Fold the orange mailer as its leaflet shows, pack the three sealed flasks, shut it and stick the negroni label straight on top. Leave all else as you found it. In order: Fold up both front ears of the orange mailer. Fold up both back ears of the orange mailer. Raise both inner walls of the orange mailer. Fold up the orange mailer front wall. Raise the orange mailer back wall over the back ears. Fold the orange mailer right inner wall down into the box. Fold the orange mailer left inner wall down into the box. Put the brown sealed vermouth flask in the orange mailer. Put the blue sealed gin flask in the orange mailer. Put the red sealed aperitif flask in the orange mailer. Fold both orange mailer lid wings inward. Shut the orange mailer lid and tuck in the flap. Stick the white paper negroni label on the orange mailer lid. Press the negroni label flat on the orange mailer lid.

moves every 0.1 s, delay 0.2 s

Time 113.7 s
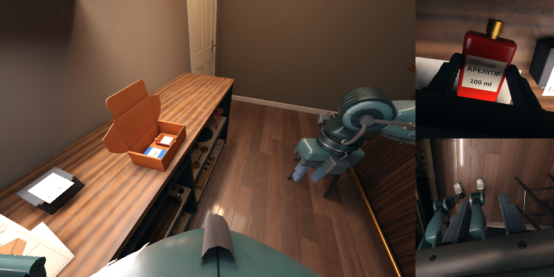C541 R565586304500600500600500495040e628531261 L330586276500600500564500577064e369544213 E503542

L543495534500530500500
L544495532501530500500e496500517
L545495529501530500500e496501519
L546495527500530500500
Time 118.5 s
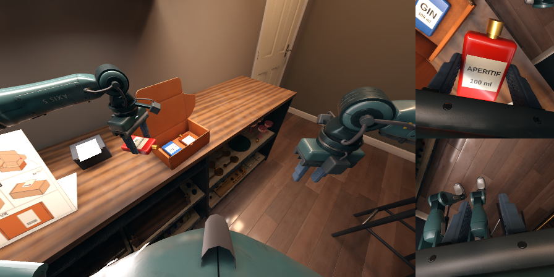C541 R565585304500600500600500495040e629531265 L442586337500600500478500403064e385534287 E503542

B518461556
B518461556
B519462555
B519462555
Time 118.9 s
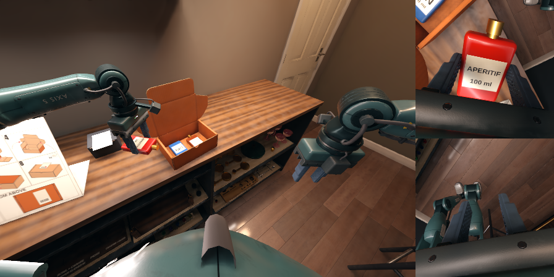C541 R565585304500600500600500495040e629531265 L442585337500600500478500403064e385534287 E503542

B518462555
B517462554
B517463553
B517464551
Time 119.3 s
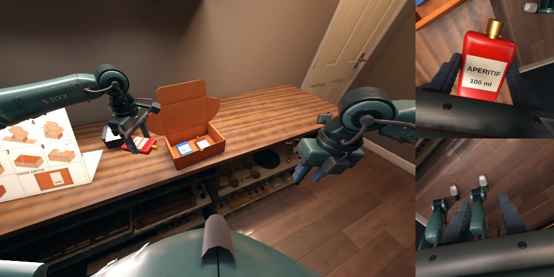C541 R565586304500600500600500495040e629531265 L442586337500600500478500403064e385534287 E503542

B517465550
B516466549
B516467548
B515468545
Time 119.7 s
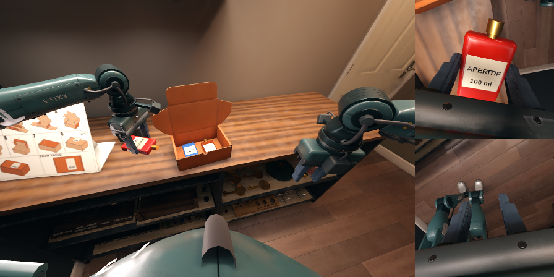C541 R565586304500600500600500495040e629531264 L442586337500600500478500403064e385534287 E503542

B514470543
B513472541
B512473538
B511475535
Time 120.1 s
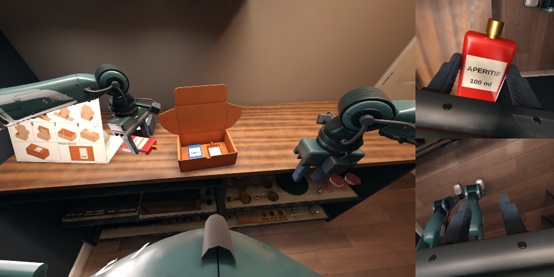C541 R565586304500600500600500495040e628531264 L442586337500600500478500403064e385534287 E503542

B511477533
B510479530
B508481527
B507483524
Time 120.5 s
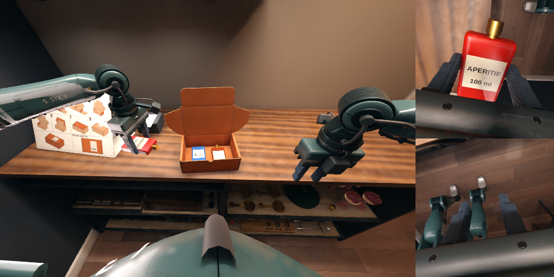C541 R565586304500600500600500495040e628531263 L442585337500600500478500403064e385534288 E503542

B506485521
B505488517
B504490514
B504493510
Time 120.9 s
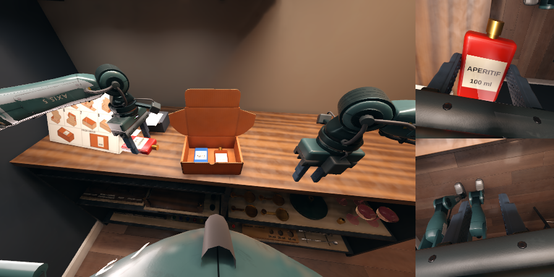C541 R565586304500600500600500495040e628531261 L442586337500600500478500403064e384534288 E503542

B503495507
hold
hold
hold
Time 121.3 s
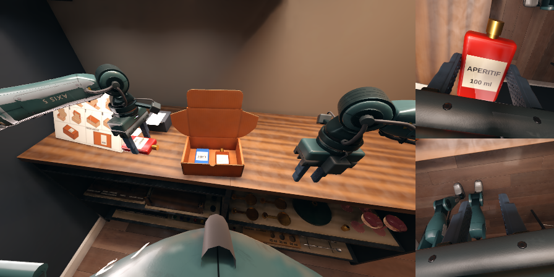C541 R565586304500600500600500495040e628531261 L442586337500600499478500403064e384534288 E503542

hold
hold
L520505506500514500500
L541511512500528500500
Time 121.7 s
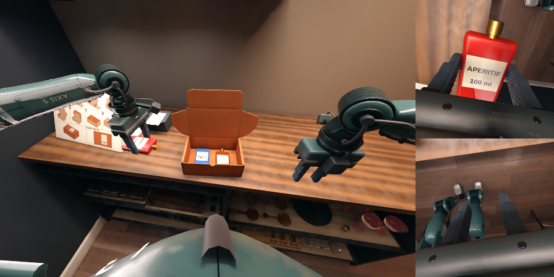C541 R565585304500600500600500495040e628531261 L442586337500600500478500403064e384534288 E503542

L549513514501534500500
L549512513501536500500
L548511512501537500500
L548511511501537500500
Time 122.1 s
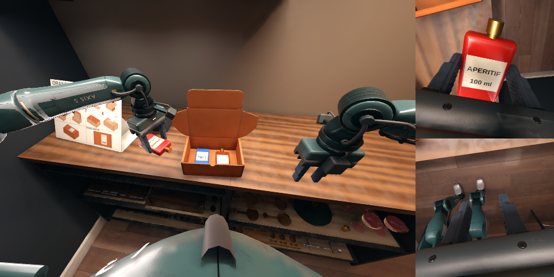C541 R565586304500600500600500495040e628531261 L458590342500600499440500420064e398536301 E503542

L549511512501535500500
L548511513501533500500
L548511513500530499500
L547512515500527499500
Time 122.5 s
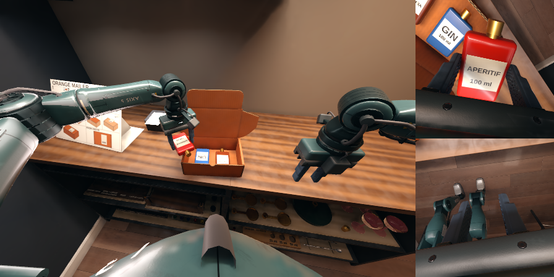C541 R565585304500600500600500495040e628531261 L480595347499600500407499463064e418539310 E503542

L543516515501522500500
L537522514501517500500
L522530509501510500500
L508537504501504500500
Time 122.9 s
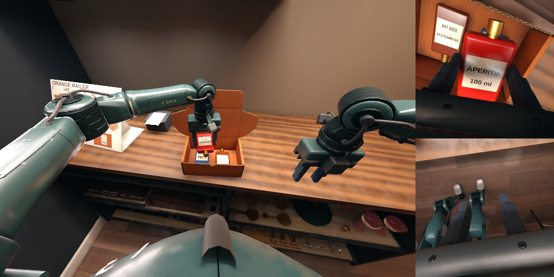C541 R565586304500600500600500495040e628531261 L500602354499600499400499500064e439543314 E503542

L501536501
L499530500
L499521500
L500512500
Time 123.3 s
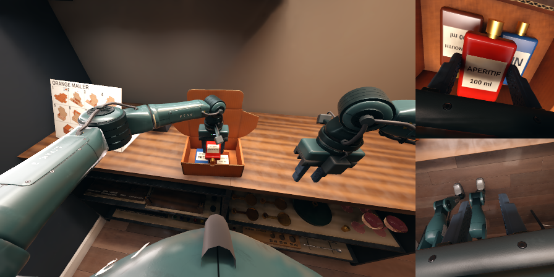C541 R565585304500600500600500495040e628531261 L504617355499600500400499507064e443551313 E503542

L500505500
L500503500500500499500
hold
hold
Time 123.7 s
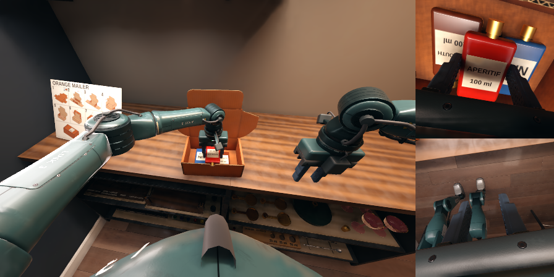C541 R565586304500600500600500495040e628531261 L504621355499600500400499506064e443552313 E503542

R496490520501487504505 L500503500500500499515
R492479541501474507500 L500500500
R491476548502469508500 L500481501
R491476547503469508500 L499458500500499499469
R491475546505469509500 L494450494500495499500
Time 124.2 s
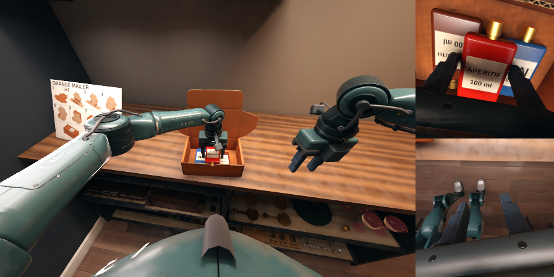C541 R563580315493600500598507520045e624529268 L504620355499600500400499507079e442551313 E503542

R491476546506469509500 L488453488499490498500
R491476547507469508500e481492524 L479461481498483495500
R491476547508470508500e477493527 L471467476497477493500
R490475547509470508500e475496526 L466469477496473493500e448487488
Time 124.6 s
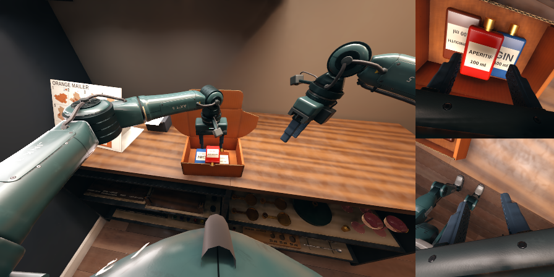C541 R559569336478598500576517563045e616527279 L500600352503600500400503495056e431541314 E503542

R491476546510470508500 L465468482495471492500
R492475547512471508500 L464467490494471492500
R492476546512472508500 L464466499493471492500
R493480538510477506500 L465466511493472493500
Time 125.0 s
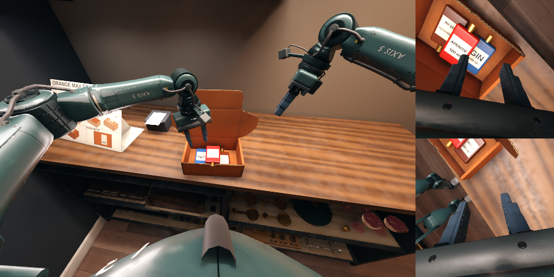C541 R554557359464593501533512594045e603525292 L484584343517599498414514451045e409536307 E503542

R495486528508483504500 L468468522493475494500
R498492515505491502500 L473472531493479494500
R500498505502497501500 L478475537494482495500
L481478542495485496500
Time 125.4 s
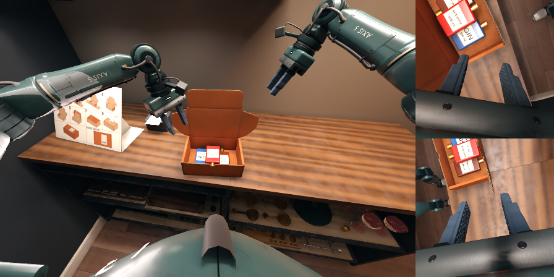C541 R552550371456590501506502600045e589522300 L470570351528596497441515421045e401533302 E503542

L485478544495486496500
L485476541492480495500
L486472534489475494500
L488474523489476494500
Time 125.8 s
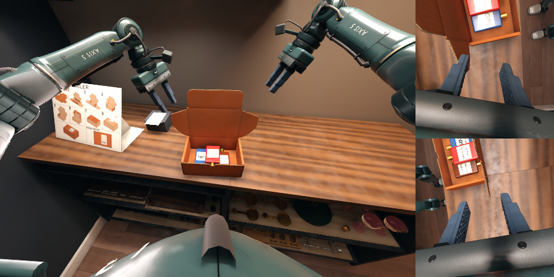C541 R552550372456590501506502600045e589522300 L463561367534594496460511409045e410528307 E503542

L492479513491480495500
L496489506495488497500
hold
hold
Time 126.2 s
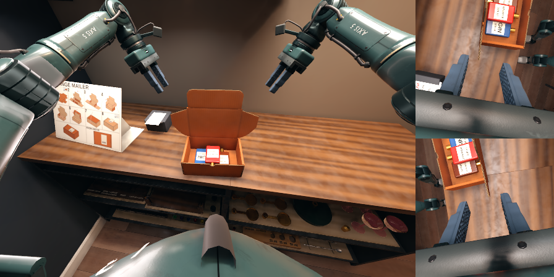C541 R552550372456590501506502600045e589522300 L458551376544590495492498400045e417524309 E503542

hold
hold
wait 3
R500502500 L500502500
R500507500e500507500 L500508500e499506499
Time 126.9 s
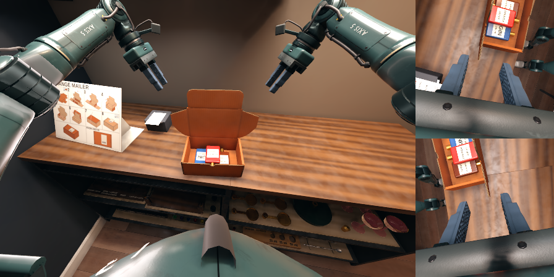C541 R552550372456590501506502600045e589522300 L458550376544590495494498400045e417524309 E503542

R500515500e500515500 L500516500e499514499
R500522500e501520500 L500522500e498520499
R500525500e502522499 L500525500e498523500
R500524500e501523500 L500524500e499523500
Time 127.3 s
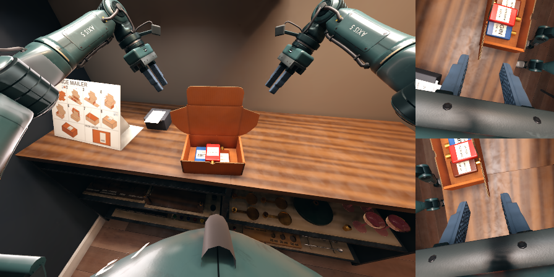C541 R552551372456590501506502600045e589523300 L458552376544590495493498400045e417524309 E503542

R501521501e500522500 L500521500e500521500
R500520500e500520500 L500519500e500520500
R500520500e500520500 L499520500e500520500
R500519500e499519500 L499519500e500520500
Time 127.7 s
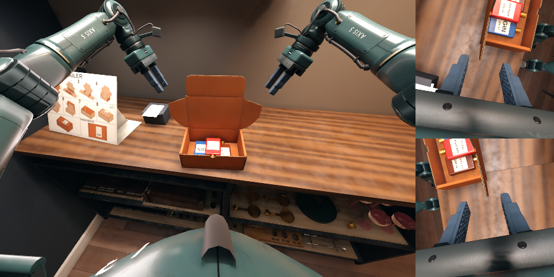C541 R552552372456590501506502600045e590523300 L458552376544590495494498400045e416524309 E503542

R500516500e498518500 L500516500e502518500
R500510500e497513501 L501510500e503513500
hold
hold
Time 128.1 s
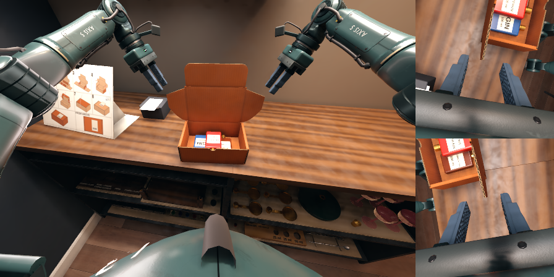C541 R552550372456590501506502600045e589522300 L458550376544590495494498400045e417523309 E503542

hold
hold
hold
R493513499501500500500 L505511498502500501500
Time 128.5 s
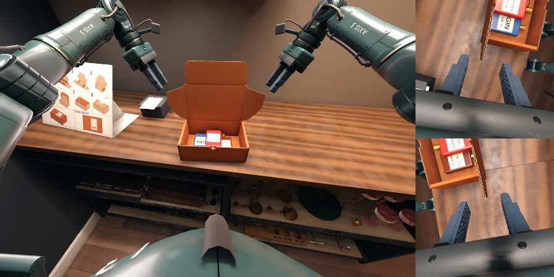C541 R552550372456590501506502600045e589522300 L458550376544590495494498400045e417523309 E503542

R487525498503500499489 L510522497503500501489
R487527499 L511526498
R489522501500500500475 L511523500500499500477
R492517501 L508516500
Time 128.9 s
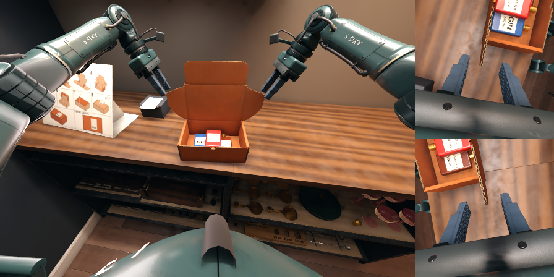C541 R548558371457590503506499600045e592526299 L462558375543590498493501400035e413528308 E503542

R495511500500500500460 L505510500500500499474
R498505500501500500466 L502504500
hold
hold
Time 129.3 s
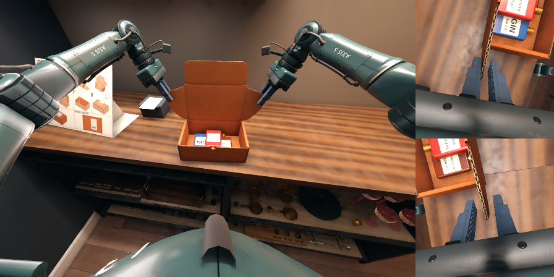C541 R545563371457590504506499600016e592529299 L464563375544590498494501400003e413530308 E503542

hold
hold
hold
hold
R500500500500501500500 L500500499500499500500
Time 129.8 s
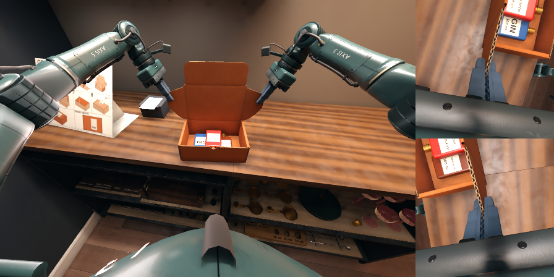C541 R545563371457590503506499600002e592529299 L464563375544590498494501400002e413530308 E503542

R500500498500507500500 L501500496500494500500
R499500494501514501500 L501500493500488500500
R498500491501520501500 L501500490500480500500
R496500489501525501500 L502500488499474500500
R494500487501530501500 L504500486499470500500
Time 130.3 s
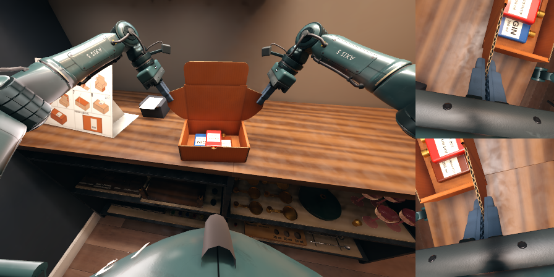C541 R545563369458590510520499598002e599529295 L464563373544590505508502400002e405531305 E503542

R492500487501533501500 L506500485499467500500
R490499488501534501500 L508500485498466499500
R489499489501535501500 L510500487498466499500
R488500490502535501500 L512500488499466499500
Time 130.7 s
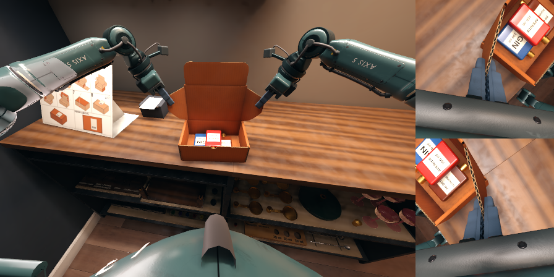C541 R542564363468590531567499574002e607527289 L466563367536589528558502418002e396530298 E503542

R486500491502534501500e492484503 L513501488499466499500
R486500493503533502500 L513501489499467498500
R486500495503532502500 L513502491500468498500
R487500497504529501500 L513502494500471498500
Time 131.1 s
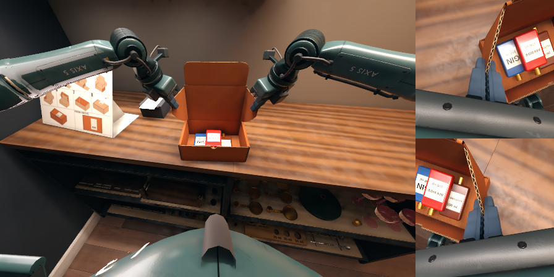C541 R537564359484589543593499536002e604521290 L471563362521588543588502452002e398525299 E503542

R488500497504526501500 L512502495500474497500e520490510
R491502497507519501500 L509504494503480497500
R494504495510513501500 L505506493506487497500
R497507492514507500500 L502509491510494497500
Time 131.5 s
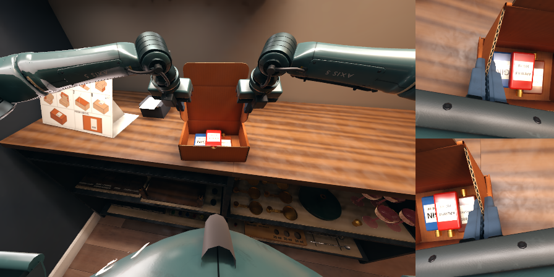C541 R531564357502587549600500495002e596518294 L476564360503585552600501493002e406521303 E503542

R499510490517502499500 L499511489514498498500
R499512488520500498500 L499514488517499498500
R499514489520500498500 L499515488517499497500
R499515490521500498500 L498516489518500498500
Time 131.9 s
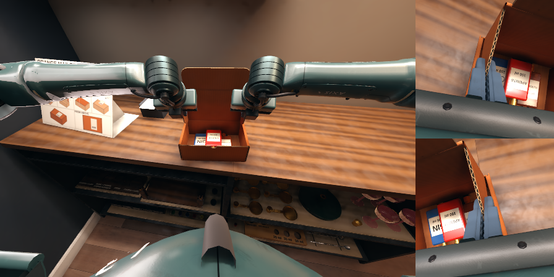C541 R530569353507571570599502487002e598520294 L477568355500570572600499500002e403524302 E503542

R500516491520500498500e495514506 L499516491518500498500
R500514494518501499500e494513507 L499515493515500497500
R500511496514501499500 L500512495512500497500
R500505498508501499500 L500507497506500498500
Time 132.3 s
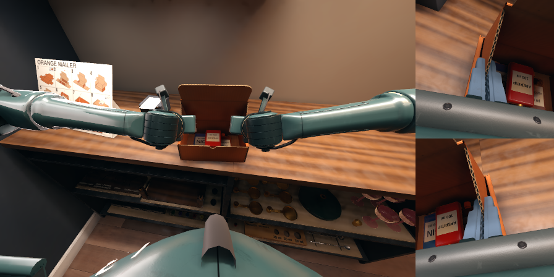C541 R530575349508550586599504489002e598527296 L477574352501549587600497500002e402533303 E503542

R500501500
hold
hold
R501500501501499498518
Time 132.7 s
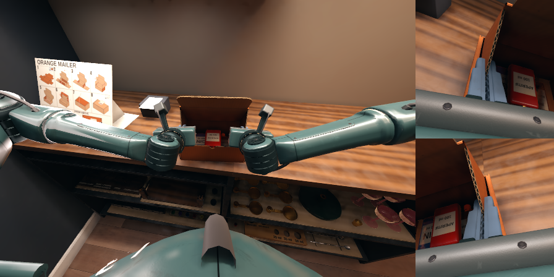C541 R530577348508542591599505489002e597529297 L477576351502540592600497500002e403535304 E503542

R502500500501497497500
R501499499
R501497494499498498500
R503490481497494498500
R507484471494489497500
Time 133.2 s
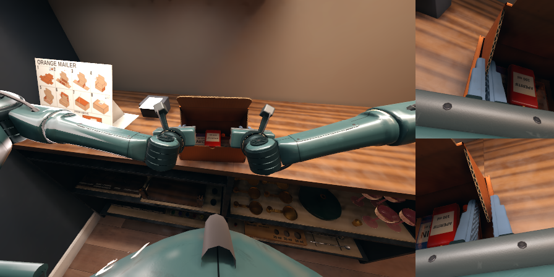C541 R530576348507541591600502492020e598528296 L477576350502540591600496500002e403535304 E503542

R514485479488480496500e546479455
R520488491482473495540e555481437
R518486497483471494540e542482440
R511483500488473493540e520480458
